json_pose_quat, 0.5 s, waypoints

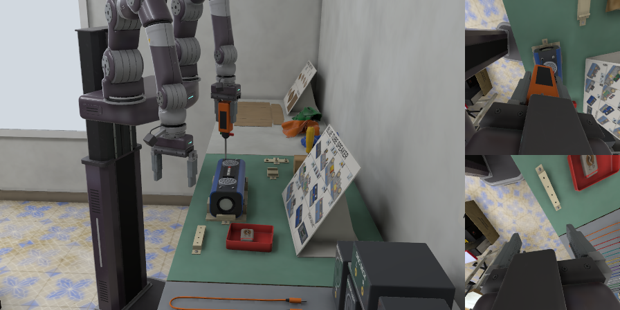R 329 -361 210, 0 1 -100, 100 1 0, 94. L 275 100 259, 0 2 -100, 100 -1 0, 46. Base. Camera 941 -1402 697, -37 87 -33, 92 40 1
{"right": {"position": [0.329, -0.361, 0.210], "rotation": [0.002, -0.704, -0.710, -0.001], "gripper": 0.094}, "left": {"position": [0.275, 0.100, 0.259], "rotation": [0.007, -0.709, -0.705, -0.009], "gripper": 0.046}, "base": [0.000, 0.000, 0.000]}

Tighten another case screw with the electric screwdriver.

{"left": {"position": [0.275, 0.100, 0.255], "rotation": [0.007, -0.709, -0.705, -0.011], "gripper": 0.036}}
